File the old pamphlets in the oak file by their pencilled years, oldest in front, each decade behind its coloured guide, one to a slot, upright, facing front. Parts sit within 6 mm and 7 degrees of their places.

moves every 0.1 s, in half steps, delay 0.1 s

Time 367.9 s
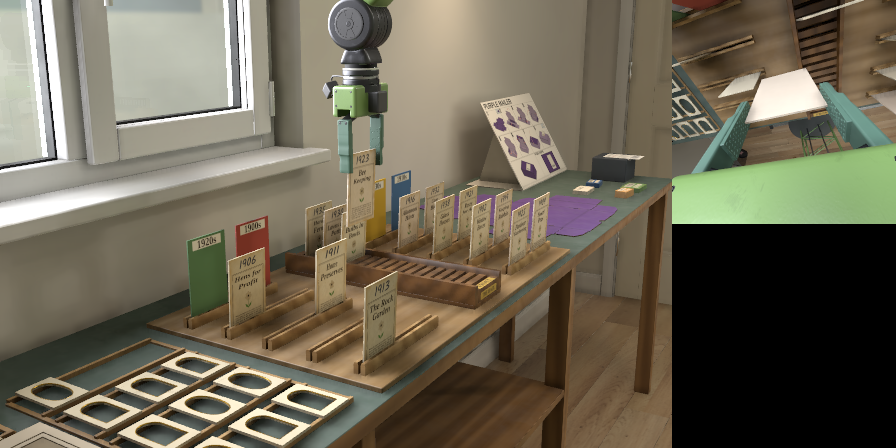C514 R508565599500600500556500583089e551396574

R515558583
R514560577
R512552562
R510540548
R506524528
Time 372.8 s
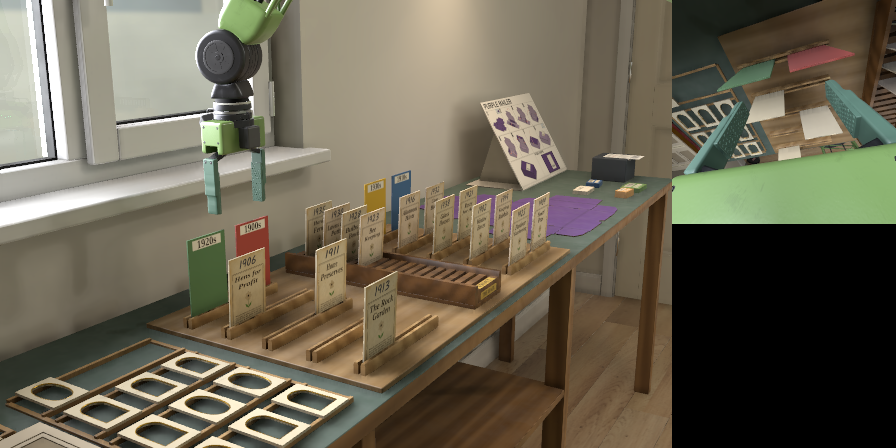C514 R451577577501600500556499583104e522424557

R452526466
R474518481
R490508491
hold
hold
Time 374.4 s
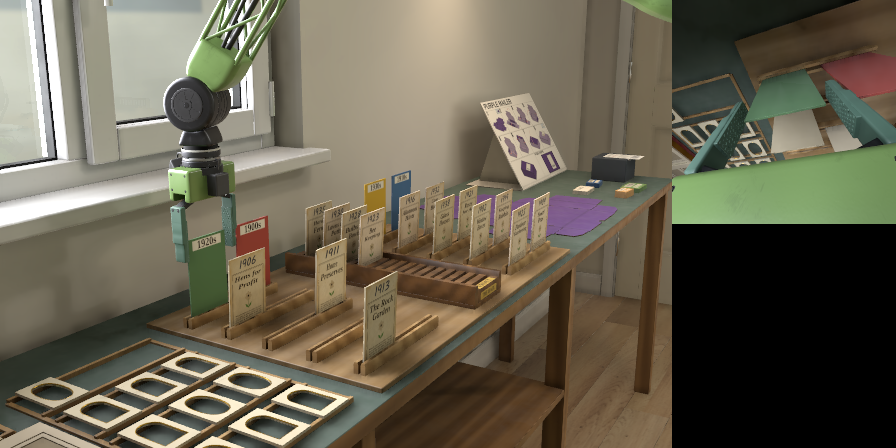C514 R440594569500600500556500583104e511441553

hold
R500500500500500500483
hold
hold
hold
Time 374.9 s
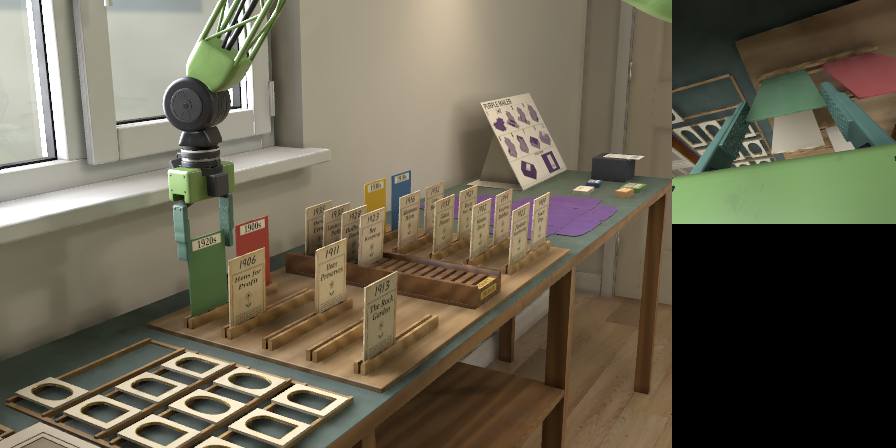C514 R440594569500600500556500583089e511441553

R500496500
R500474500
R500448500
R500420500
R500402500
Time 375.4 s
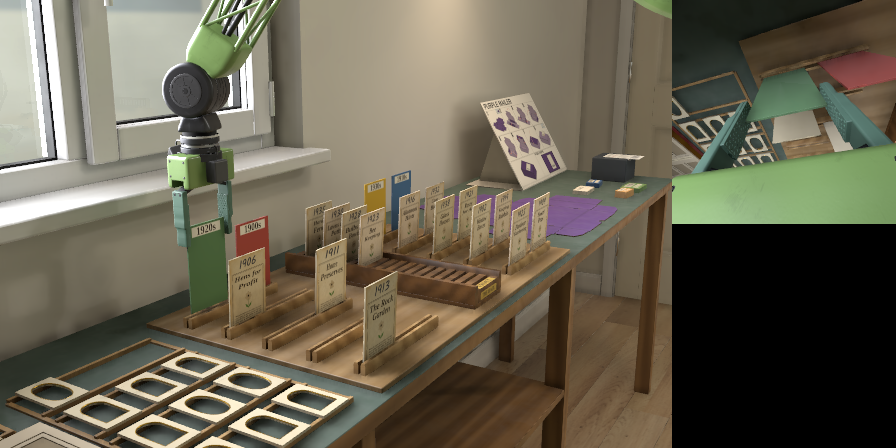C514 R440584569500600500556500583089e515434552

R500392500
R503392501
R515396509
R530402519
R556424532
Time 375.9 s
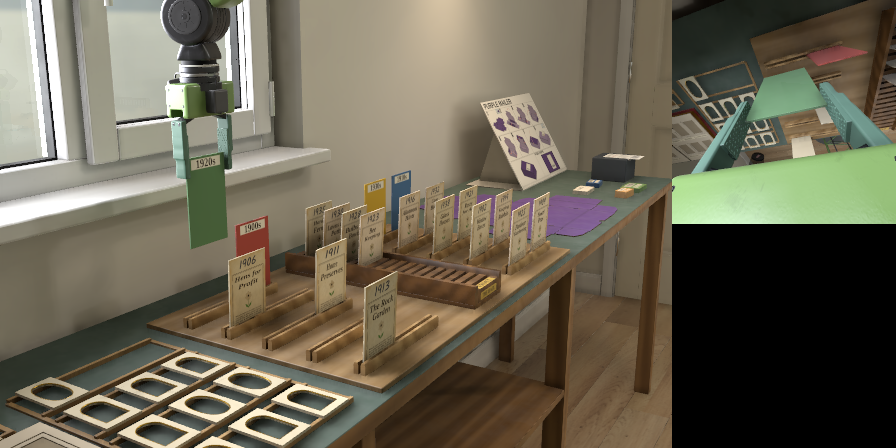C514 R443558571500600500556500583089e524418551

R577450545501500502500
R589472553
R594482555
R594490555
R594492555500500500500
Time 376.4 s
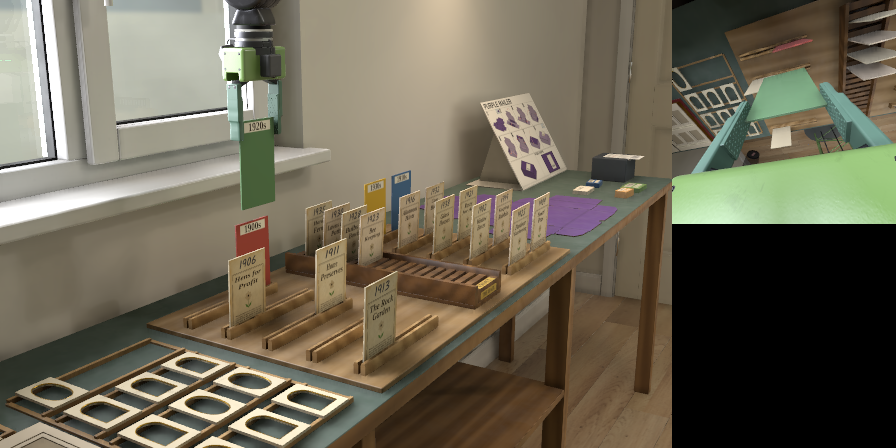C514 R467547585499600501556500583089e543399559

R595490552
R596492554
R594498555500500500500
R594506555
R591518554503500501500
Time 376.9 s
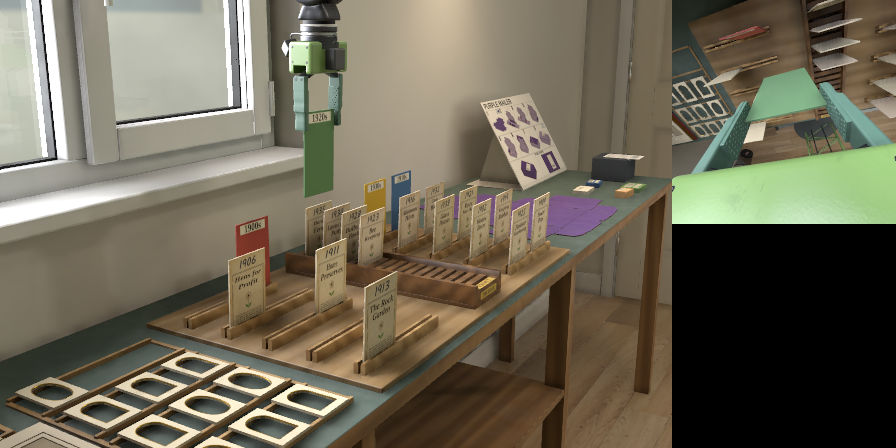C514 R494546600498600500556501583089e557390570

R590532550
R582548547
R577560545
R564568537
R552570529
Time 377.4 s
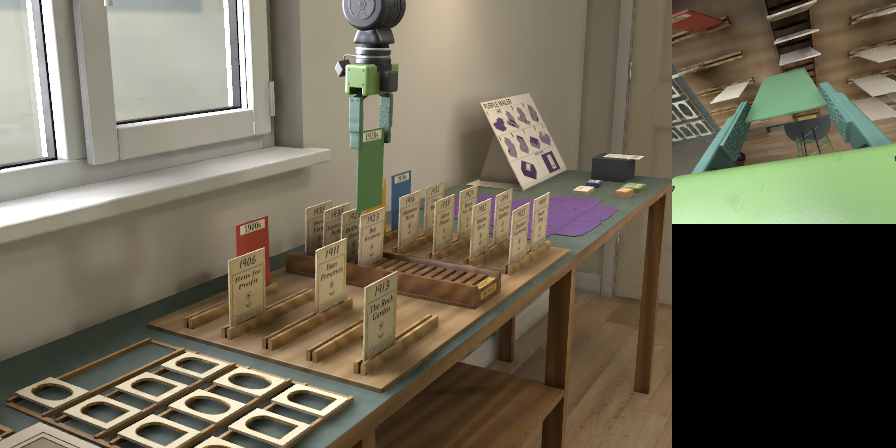C514 R515560612497600501556501583089e561393583

R538560521502500499500
R524544514
R511522506
hold
hold
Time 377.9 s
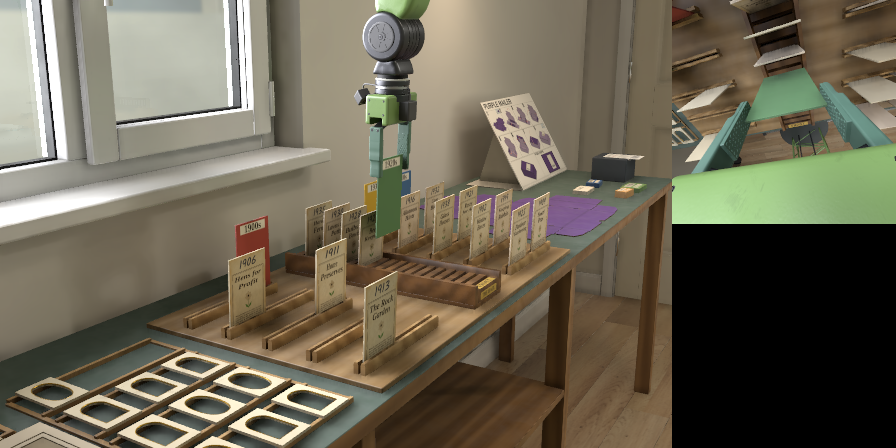C514 R521570616497600502556500583089e558399590

R500498500
hold
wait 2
R500522500
R502546499
R500558500
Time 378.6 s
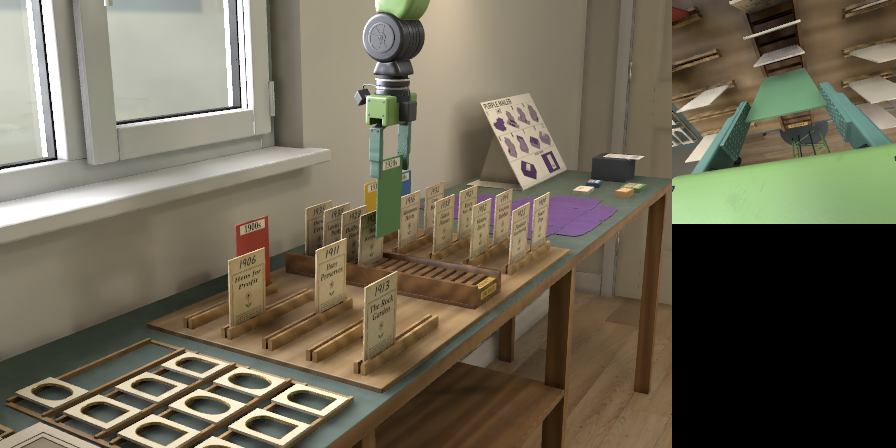C514 R521571616497600502556500583089e557400591

R500556500
R500552500
R500546500
R500536500
R500530500
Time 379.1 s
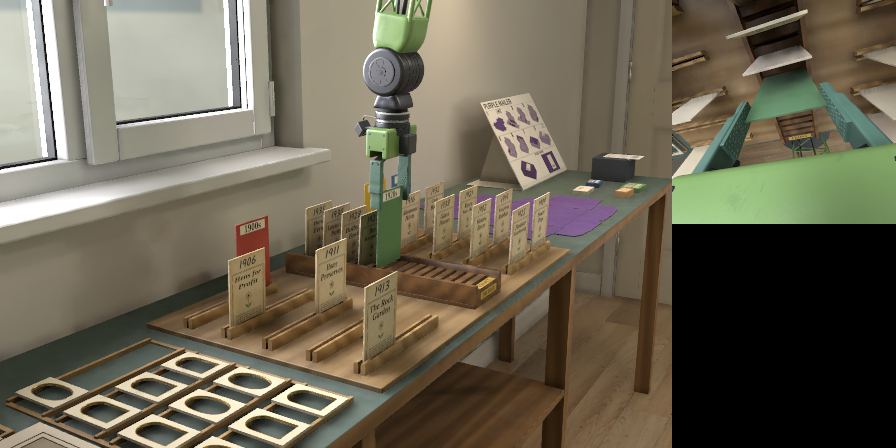C514 R521587616497600502556500583089e548413597

R500526500
R500520500
R500508500
hold
hold
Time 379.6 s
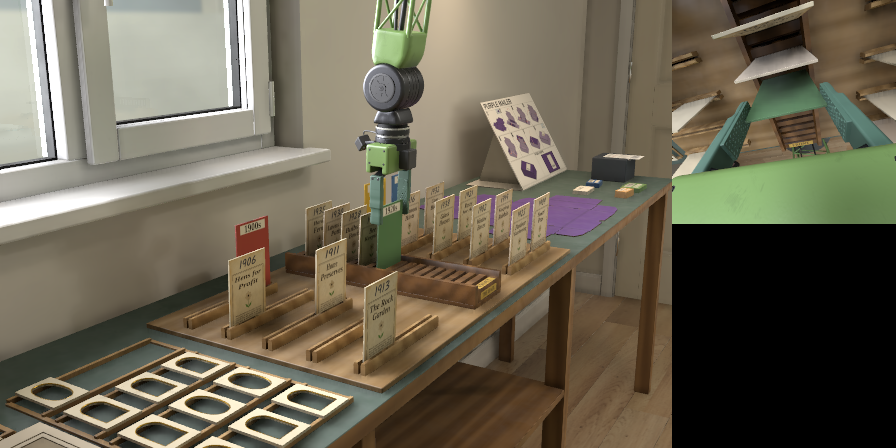C514 R521592616497600502556500583089e546417598

hold
hold
R500500500500500500515
hold
hold
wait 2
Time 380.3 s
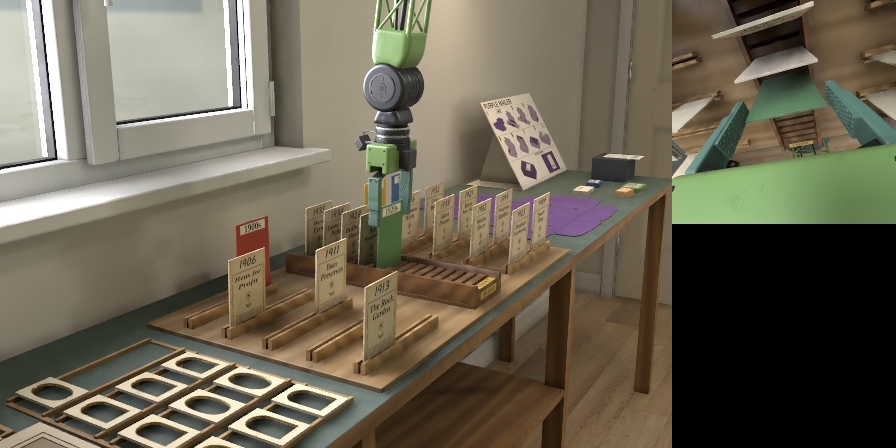C514 R521592616497600502556500583104e546417598

hold
R500486500
R500460500
R499438483
R498430455
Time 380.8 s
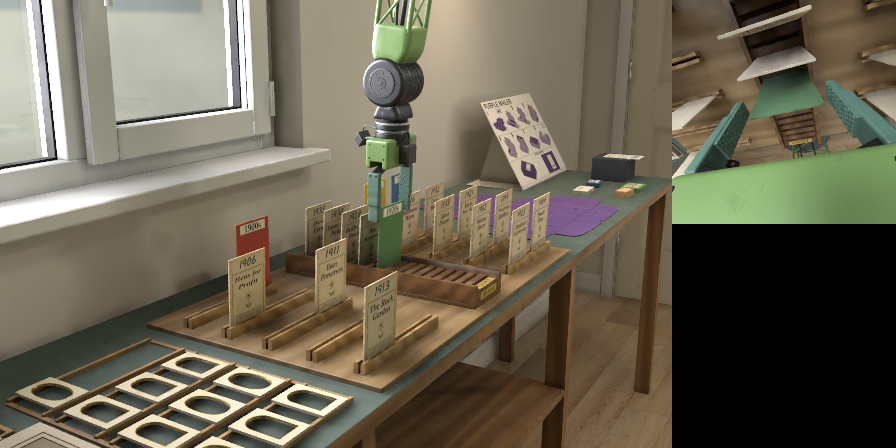C514 R521588616497600502556500583104e548413597

R492444427
R490472404497500499500
R488494394
R489504391
R488504389
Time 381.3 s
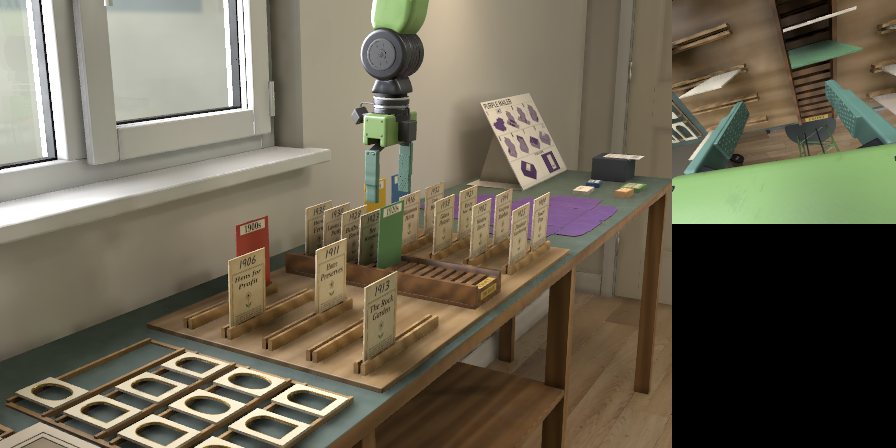C514 R519577592497600501556500583104e546402575

R488506389497500499500
R489506391
R489506391499500498500
R488506389
R488510389499500498500
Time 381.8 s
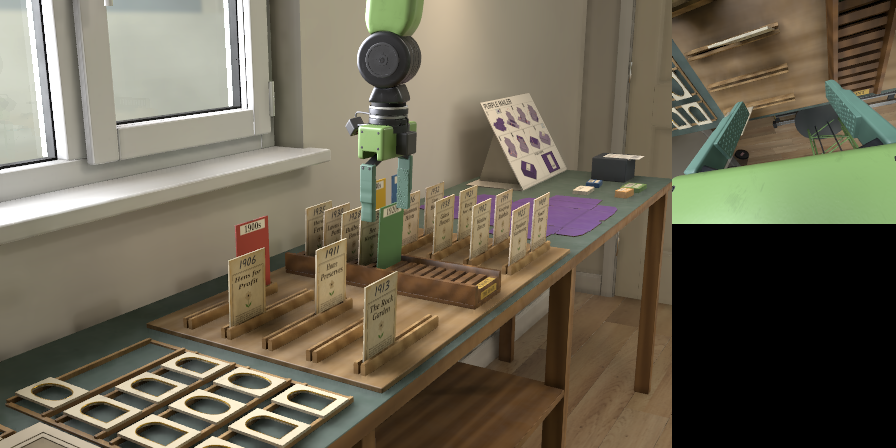C514 R516578565498600501556500583104e539402557

R489512391
R487518392499500498500
R490522397
R490526404
R493526420
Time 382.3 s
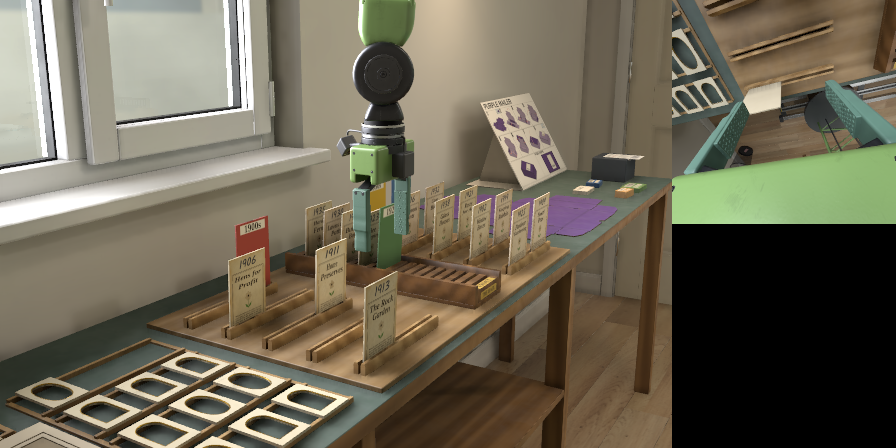C514 R513583535500600500556500583104e531405533

R494522441
R495516465
hold
R501502497
hold
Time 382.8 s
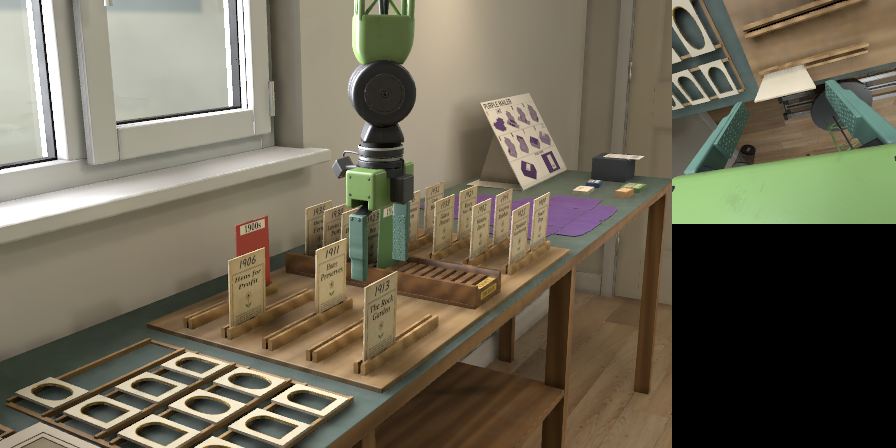C514 R511588521500600500556500583104e527410521

hold
hold
hold
R500530500
R500558500
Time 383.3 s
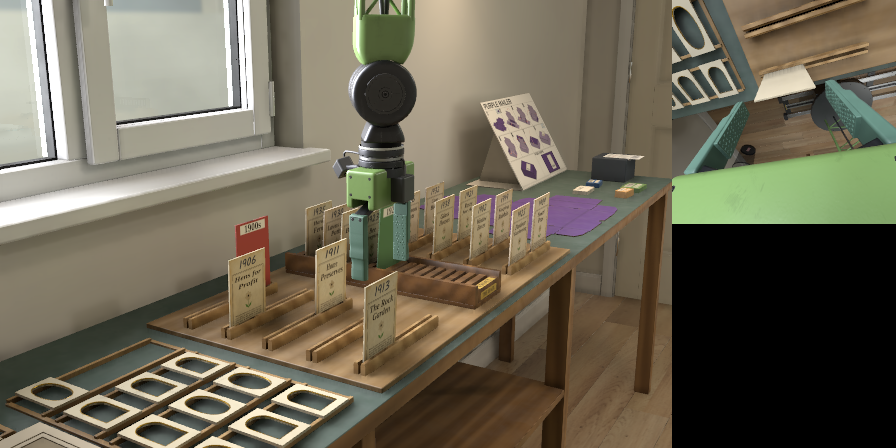C514 R511588521499600500556500583104e527409521

R498558501
R500540500
R500520500500500500500
R500508500
hold
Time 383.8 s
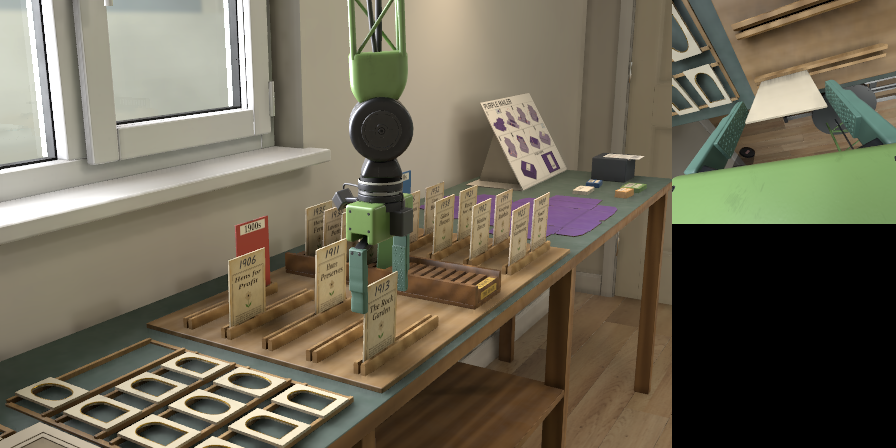C514 R511600521500600500556500583104e519421521

hold
hold
hold
hold
R500500500500500500483
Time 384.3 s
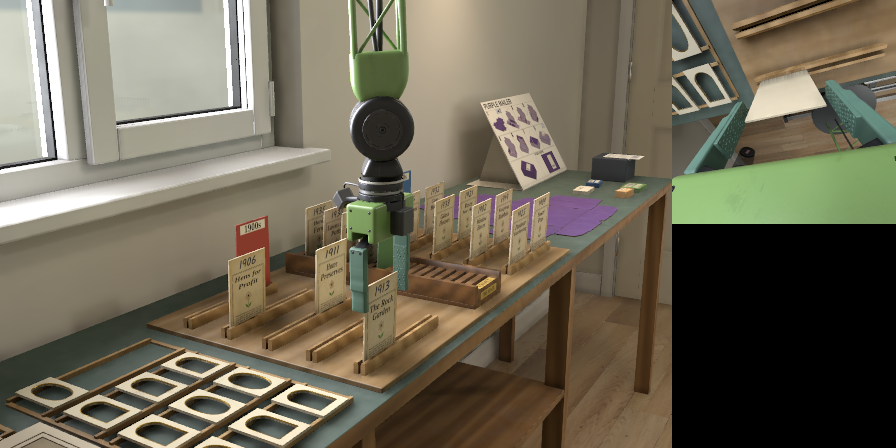C514 R511599521500600500556500583104e519421521

hold
hold
hold
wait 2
R500488500
R500466500
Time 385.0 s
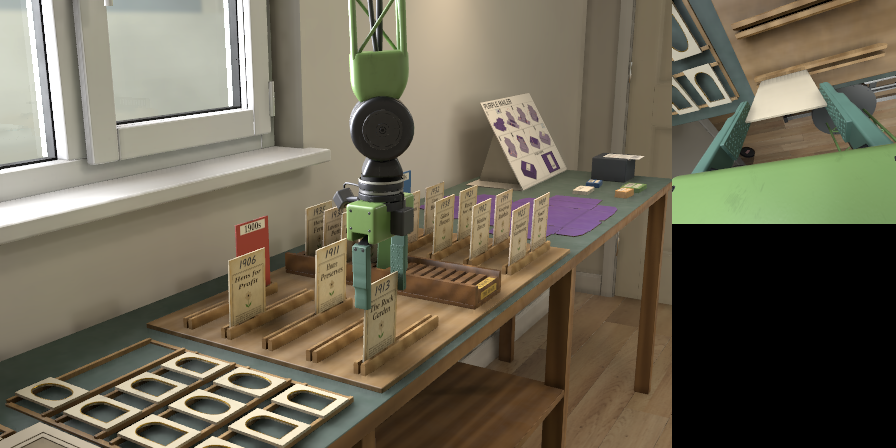C514 R511599521500600500556500583089e520420521

R505444511
R512432532
R517440558
R521462583
R525484596
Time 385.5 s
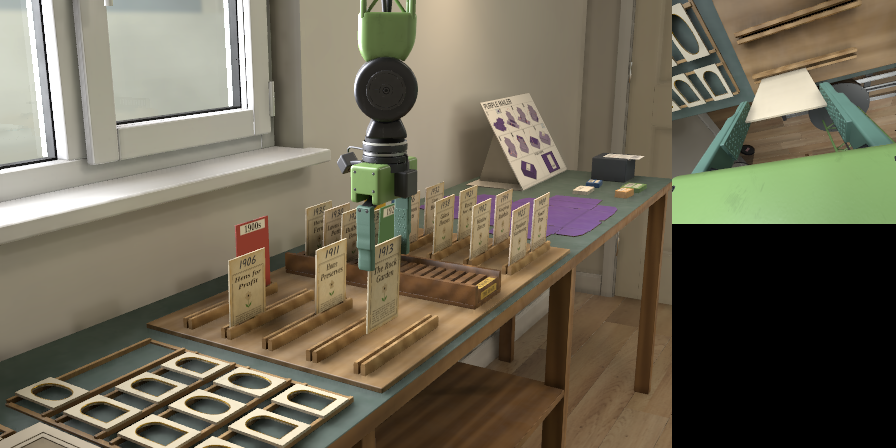C514 R514585528500600500556500583089e529407527

R525494601
R525498601
R525500601
R527500600
R527498600
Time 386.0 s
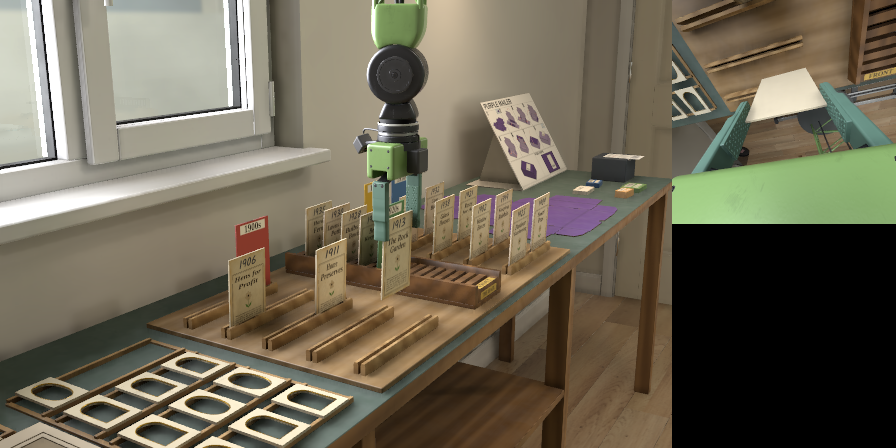C514 R521583558500600500556500583089e536405556

R525498601
R525498601
R524498599
R525498601
R525498596
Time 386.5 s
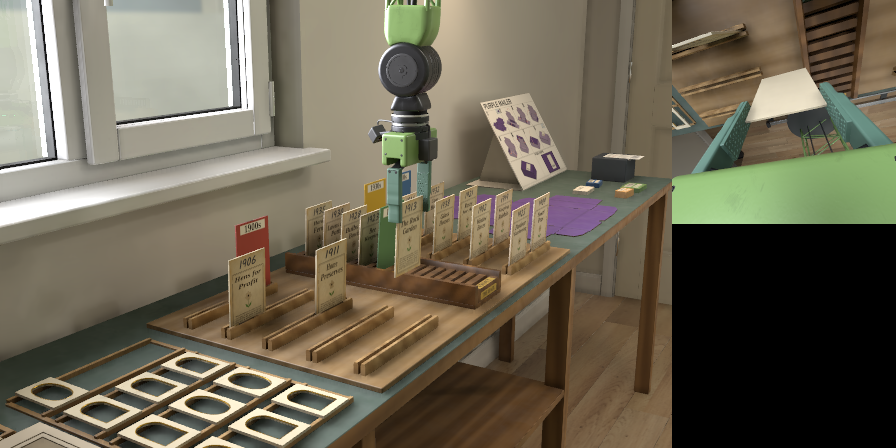C514 R528583582500600500556500583089e543405575

R522498591
R519498577
R515500559
R509500535
R504500514
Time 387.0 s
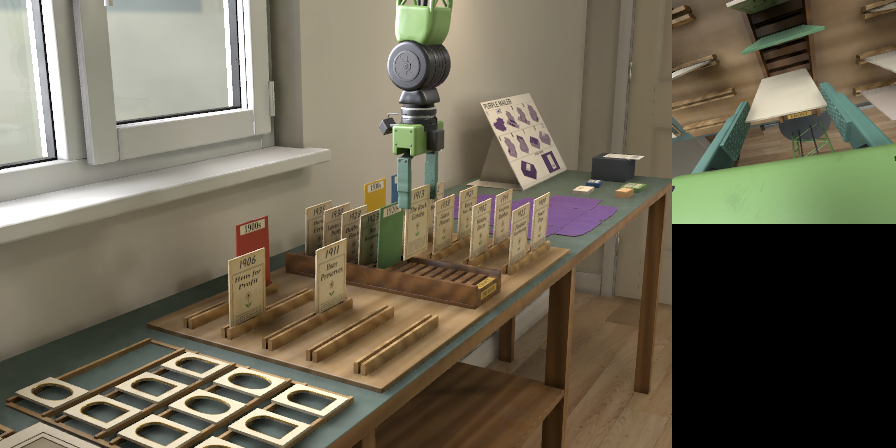C514 R534582605500600500556500583089e552406592

hold
hold
R500500500
hold
hold
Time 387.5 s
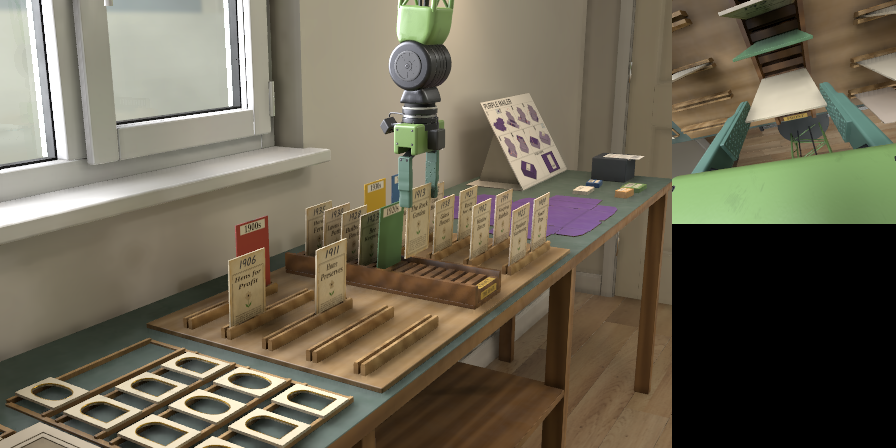C514 R534582607500600500556500583089e553406594

R500518500
R500536500
R500544500
R500542500
R500538500
R500532500
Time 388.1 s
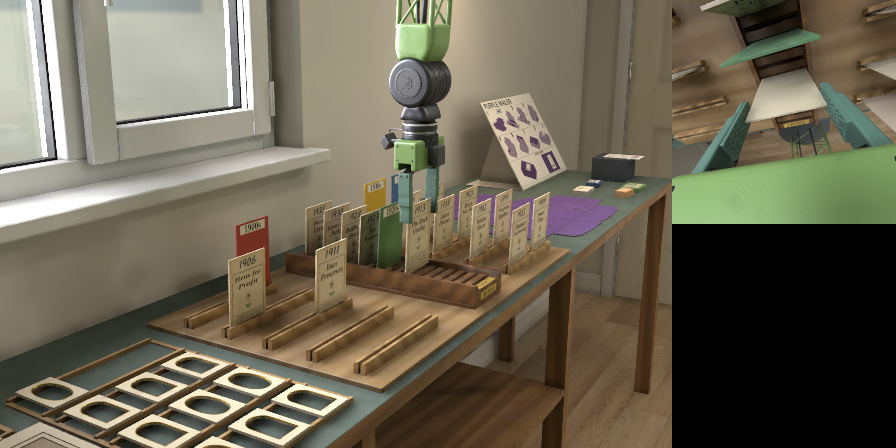C514 R534592607500600500556500583089e547415598

R500524500
R500516500
R500510500
hold
hold
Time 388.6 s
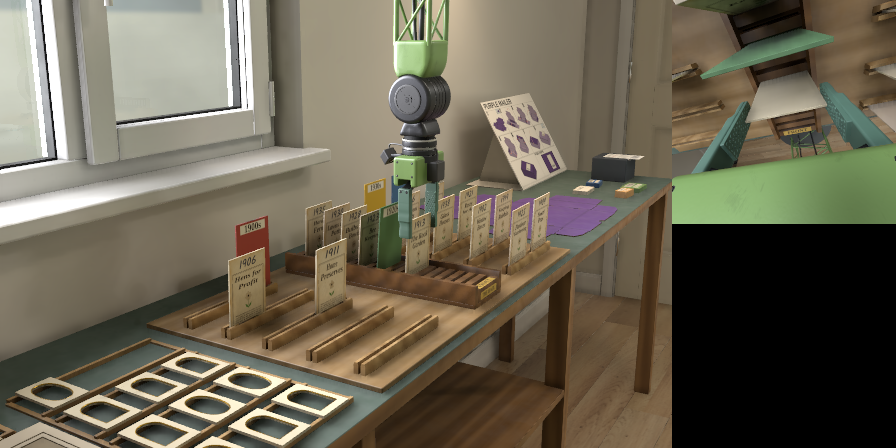C514 R534597607500600500556500583089e545419599

hold
hold
R500500500500500500515
hold
hold
hold
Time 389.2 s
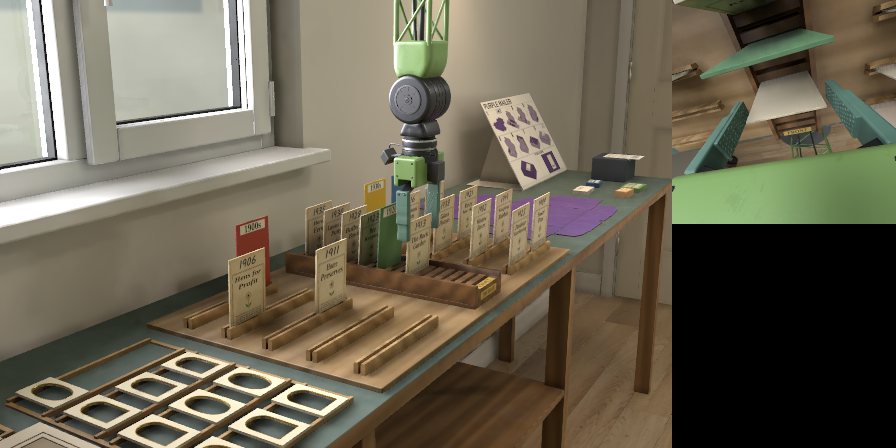C514 R534597607500600500556500583104e545419599

R500486500
R500460500
R491436491
R476420476
R455432458
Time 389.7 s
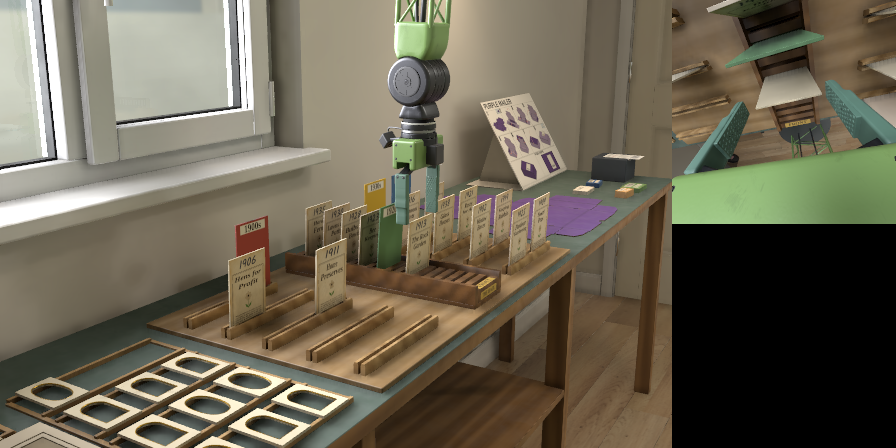C514 R532585604500600500556500583104e550408592

R436460443
R423490434
R418508429
R422514427
R420518428
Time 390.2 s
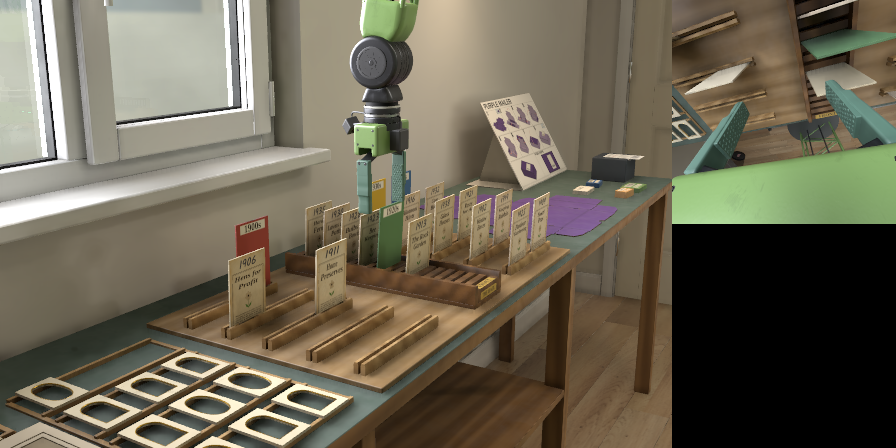C514 R512581587500600500556500583104e541407573

R424520431
R431522437
R442522447
R454520461
R472514477
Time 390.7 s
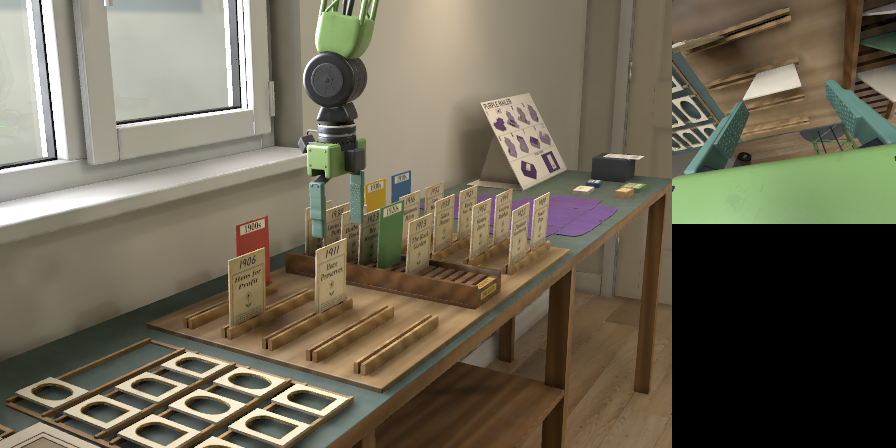C514 R495586572500600500556500583104e531413561

R490506491
hold
hold
hold
hold
R500530500
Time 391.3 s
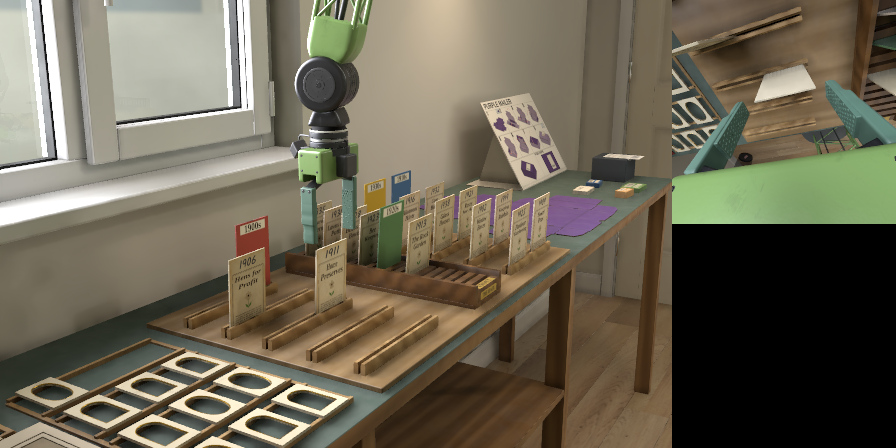C514 R493587570500600500556500583104e529415559

R500558500
R498560501
R500540500
R502518499
R500508500
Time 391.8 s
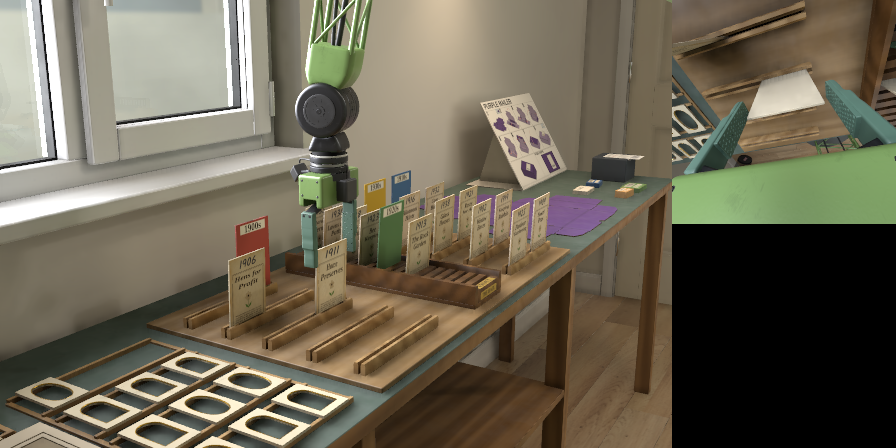C514 R493598570500600500556500583104e523424561

hold
hold
hold
hold
R500500500500500500483
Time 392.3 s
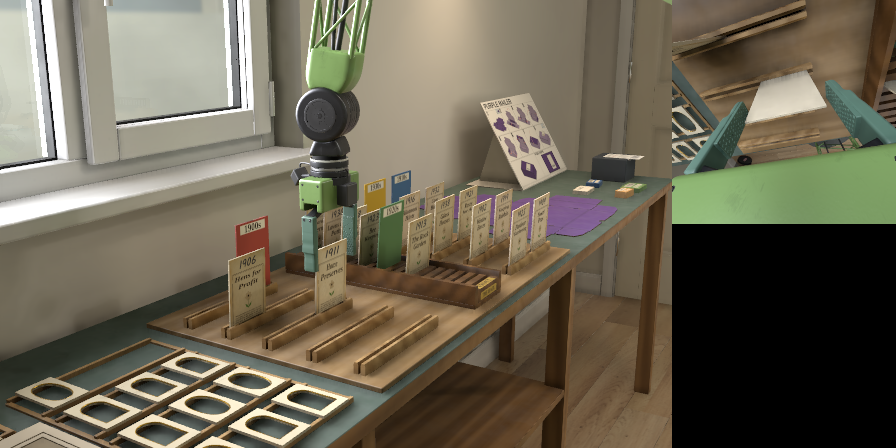C514 R493599570500600500556500583104e522425561

hold
hold
hold
R500496500
R499474498
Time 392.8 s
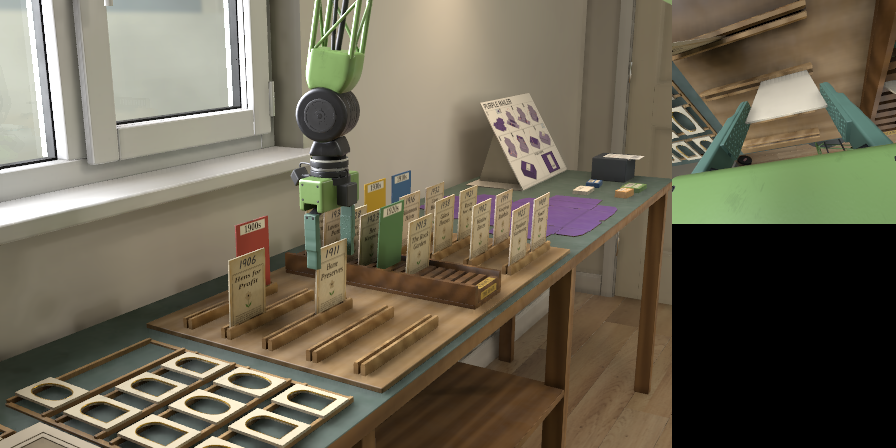C514 R493599570500600500556500583089e522425561

R502448499
R510424502
R517408510
R532404523
R546410534
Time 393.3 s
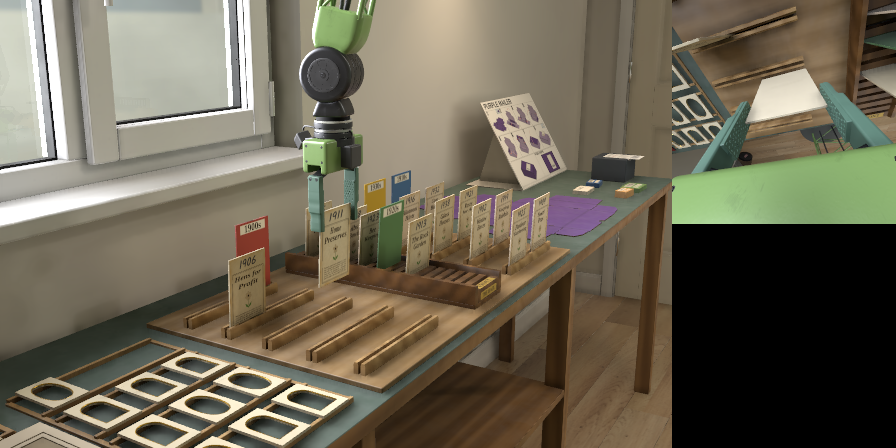C514 R496581571500600500556500583089e532411559

R559424544
R568434551
R573446557
R577456560
R580468563
